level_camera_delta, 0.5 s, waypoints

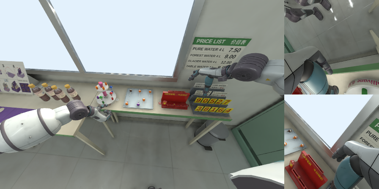R 360 413 456, -3 99 10, -30 -10 95, 119, tips 21 -14 152, 30 130 154, 6 130 154. L -266 618 413, 20 45 87, -44 -76 49, 21, tips 21 -29 153, 22 -87 155, 8 -54 93. Base. Camera 678, 0 74 68, 100 0 0

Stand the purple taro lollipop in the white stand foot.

R500500500500500500500t500500500i500500500m500500500 L604476488502554561499t500500500i500500500m500500500 B500500500
